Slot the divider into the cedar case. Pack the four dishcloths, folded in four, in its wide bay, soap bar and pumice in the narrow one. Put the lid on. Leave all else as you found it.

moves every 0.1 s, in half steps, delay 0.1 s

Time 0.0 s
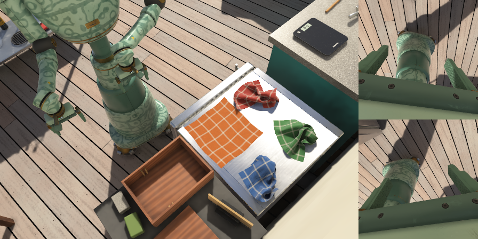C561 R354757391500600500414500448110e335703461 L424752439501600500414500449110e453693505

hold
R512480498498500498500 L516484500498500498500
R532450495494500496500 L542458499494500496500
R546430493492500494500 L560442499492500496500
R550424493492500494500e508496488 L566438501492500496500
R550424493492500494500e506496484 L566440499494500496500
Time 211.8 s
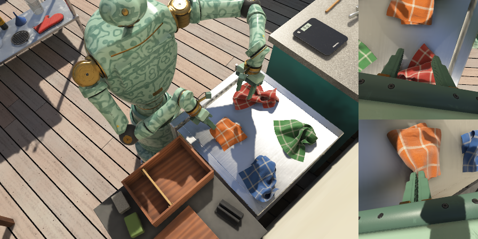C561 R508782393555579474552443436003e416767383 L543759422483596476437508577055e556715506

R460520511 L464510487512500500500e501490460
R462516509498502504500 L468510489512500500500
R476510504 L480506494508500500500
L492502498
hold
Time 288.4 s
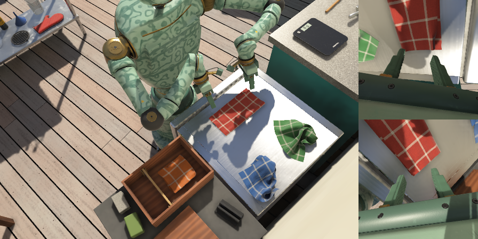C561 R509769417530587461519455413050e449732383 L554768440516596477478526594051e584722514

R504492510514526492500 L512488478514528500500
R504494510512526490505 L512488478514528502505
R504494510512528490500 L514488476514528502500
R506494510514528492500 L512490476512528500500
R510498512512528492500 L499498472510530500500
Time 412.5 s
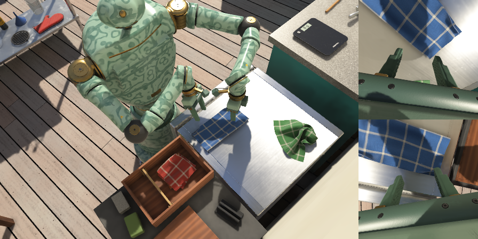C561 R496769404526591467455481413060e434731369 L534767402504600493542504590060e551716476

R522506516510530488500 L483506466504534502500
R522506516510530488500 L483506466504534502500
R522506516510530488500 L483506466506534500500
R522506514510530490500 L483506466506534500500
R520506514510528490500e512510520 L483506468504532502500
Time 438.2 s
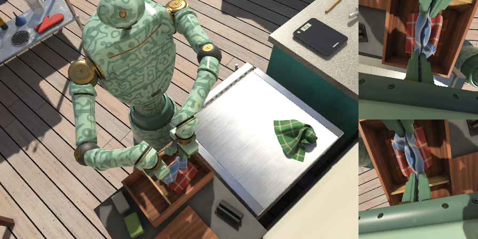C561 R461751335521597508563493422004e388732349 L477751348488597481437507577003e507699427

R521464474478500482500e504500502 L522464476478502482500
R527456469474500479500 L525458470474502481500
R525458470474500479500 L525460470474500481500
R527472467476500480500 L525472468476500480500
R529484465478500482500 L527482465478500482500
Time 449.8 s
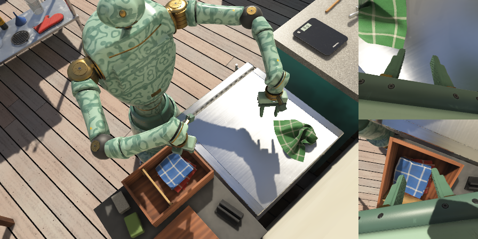C561 R478750356504599513596500471050e408721350 L572774403500598483400500501050e552705480

hold
L498498500
hold
hold
L510518498502504500497
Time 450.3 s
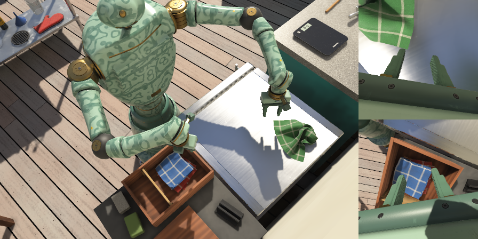C561 R478750357504599514596500472050e409721351 L574775403500599483400500499050e552706480

L520538496504510500494
L526548494504514500500
L524546494502512498500
L516546494502508498500
L508542496
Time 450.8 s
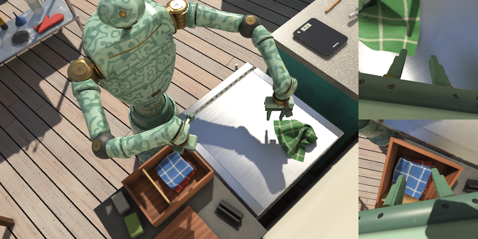C561 R478750357504599514596500472050e409721351 L579784402499599486400500507044e551713474

L502526498
L500508500
hold
hold
L500500500
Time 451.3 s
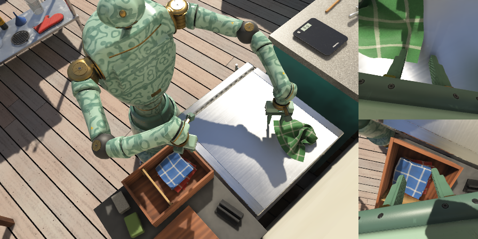C561 R478750357504599513596500472050e409721351 L580790402499599486400500509044e549716471

L500502500
L498504500
L498504500
L498504500
L500504500
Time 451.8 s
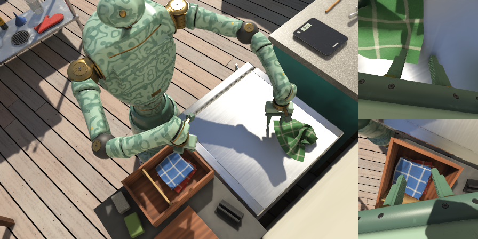C561 R478750357504599514596500472050e409721351 L580791401499599486400500508044e549717471

L500504500
L500504500
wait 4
L498506502
hold
L500504502
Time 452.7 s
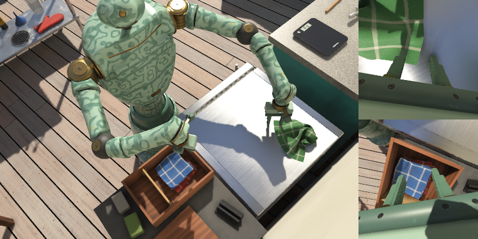C561 R478750357504599514596500472050e409721351 L580792401500599486400501508044e549717471

hold
hold
L498504502500500502486
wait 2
L498504502500500500500
L500504502500500500485
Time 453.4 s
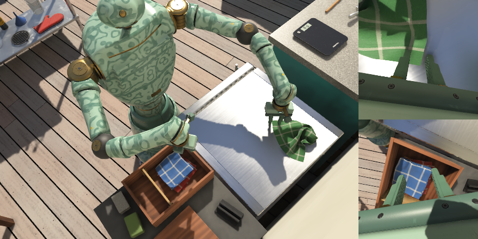C561 R478750357504599514596500472050e409721351 L580792401499599486400500508030e549717471

hold
hold
L498506502
hold
L498504502500500500497
L498504502500500500509
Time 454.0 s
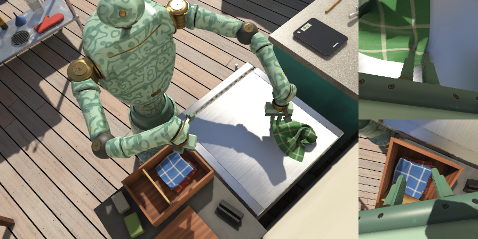C561 R478750357504599513596500472050e409721351 L580792401500599486400501508013e549717471

hold
L498506502500500502493
L500504500500500502493
L500504500500500500493
hold
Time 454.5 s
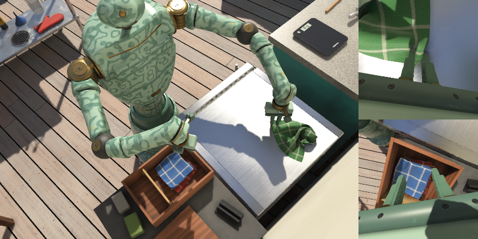C561 R478750357504599513596500472050e409721351 L580792401499599486400501508014e549718471

L500506502
L498506502500500502495
L498504502
hold
hold
hold
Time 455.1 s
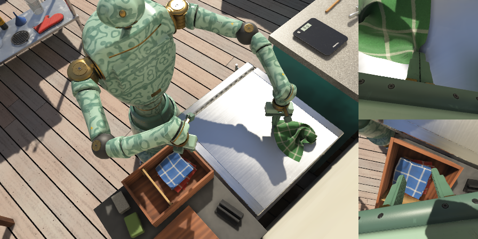C561 R478750357504599514596500472050e409721351 L580791401499599485400500508000e549718471

L500506502
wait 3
L488492504502496500500
L474478504502492500500
L466478501502490500500
L462486497500486500500
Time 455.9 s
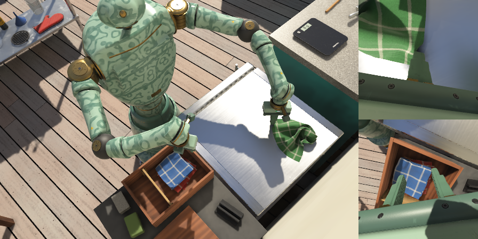C561 R478750357504599514596500472050e409721351 L577789401500599486400500504000e550716473

L470494497500488500500
L484496498
hold
hold
L500490500502500500510
L500480500504500500520
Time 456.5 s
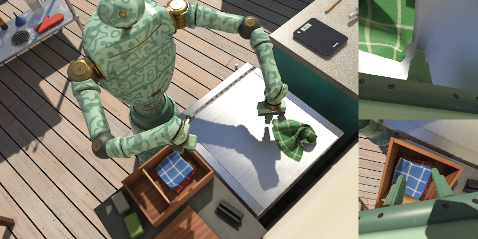C561 R478750357504599514596500472050e409721351 L572788401501599486400500498000e551713474

L498476502504500500500
L500478502504500502516
L510486504504502502500
L518496506502504500516
L522500508502506500500
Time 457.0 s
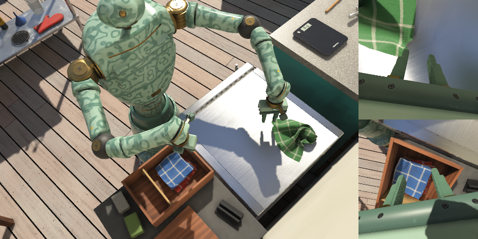C561 R478750357504599513596500472050e409721351 L572783401500600490400500499036e550711473

L522502510
L514512506
L508524502
L502530500
L502528500
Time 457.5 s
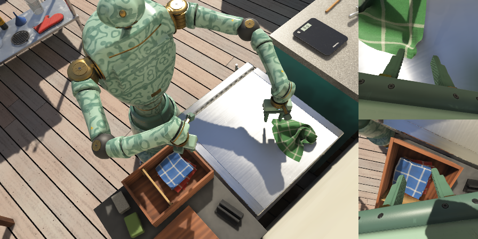C561 R478750357504599513596500472050e409721351 L577786402499600491400499501052e550714472

L500516500
hold
hold
L500498502
hold
L500500500
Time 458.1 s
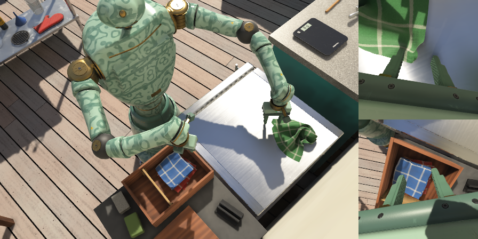C561 R478750357504599514596500472050e409721351 L577790402499600491400500501052e549716471

L500502500
L500504500
L500504500
L498504500
hold
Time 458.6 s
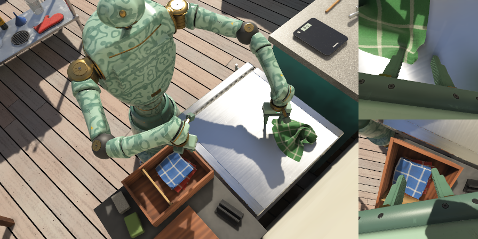C561 R478750357504599514596500472050e409721351 L578791402500600491400500501052e549717470

L498502500
L500504500
L500504500
L498504502
hold
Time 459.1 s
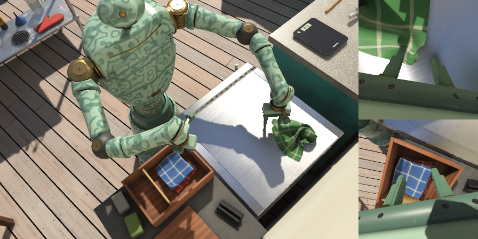C561 R478750357504599513596500472050e409721351 L577792402500600491400500501052e549717470

hold
hold
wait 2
L498504500500502500491
hold
L498504502
